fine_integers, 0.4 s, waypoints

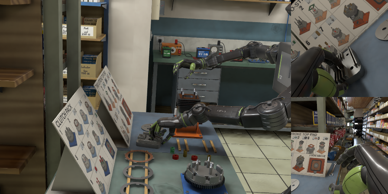R 540 -322 215, 48 62 -62, 86 -17 49, 47, tips 15 16 124, 21 78 126, 4 78 126, -13 78 122, -28 80 109. L 664 162 24, 37 -5 -93, -90 21 -37, 30, tips 15 -25 124, 23 -70 125, 5 -70 125, -10 -40 62, -21 -40 56. Base. Camera 733 1591 611, 0 -96 -27, -100 -1 5
53956,-32156,21463,-19161,-19574,-13124,4674,1472,1609,12440,2070,7751,12553,376,7814,12575,-1271,7822,12197,-2767,7980,10902,66373,16186,2375,-17773,22283,-3916,2967,1514,-2513,12381,2296,-6984,12506,535,-6975,12501,-960,-4009,6215,-2085,-3956,5599,0,0,0

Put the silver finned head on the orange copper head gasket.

53979,-32170,21453,-19164,-19573,-13127,4685,1476,1619,12442,2072,7734,12552,375,7797,12571,-1270,7827,12193,-2768,7996,10901,66422,16185,2972,-17745,22245,-3976,1504,1815,-5504,11248,2126,-5276,12024,515,-5381,11900,-954,-4108,5742,-2083,-4009,5266,8,-3,-1
